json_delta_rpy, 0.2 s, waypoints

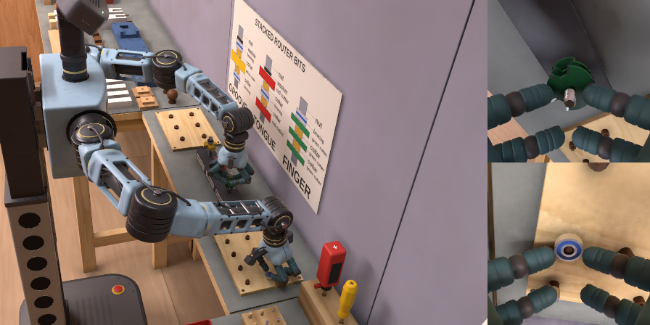R 488 -459 20, 17 6 -98, -32 95 0, 19, tips 19 -17 109, 19 18 109, -19 17 109, -19 -18 109. L 454 -142 80, -3 2 -100, 89 -46 -4, 21, tips 19 17 109, 19 -19 109, -19 -11 104, -19 11 104. Base. Camera 6 -1347 1044, 31 76 -57, 94 -32 9

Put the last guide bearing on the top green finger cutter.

{"right": {"position": {"x": -0.6, "y": 0.0, "z": -0.2}, "thumb": {"thumb_x": 0.0, "thumb_y": 0.0, "thumb_z": 0.1}, "index": {"index_x": 0.0, "index_y": -0.1, "index_z": -0.1}, "middle": {"middle_x": 0.0, "middle_y": -0.1, "middle_z": 0.1}, "ring": {"ring_x": 0.0, "ring_y": 0.1, "ring_z": 0.1}}, "left": {"position": {"x": -0.8, "y": 0.8, "z": -2.6}, "rotation": {"roll": -0.3, "pitch": -0.3, "yaw": -3.0}, "grip": 0.05, "thumb": {"thumb_x": 0.0, "thumb_y": -5.5, "thumb_z": -3.1}, "index": {"index_x": 0.0, "index_y": 9.2, "index_z": -5.3}, "middle": {"middle_x": 0.0, "middle_y": 0.2, "middle_z": -0.2}, "ring": {"ring_x": 0.0, "ring_y": -0.2, "ring_z": -0.2}}, "base": {"forward": 0.1, "left": 0.0, "turn_left": 0.0}}
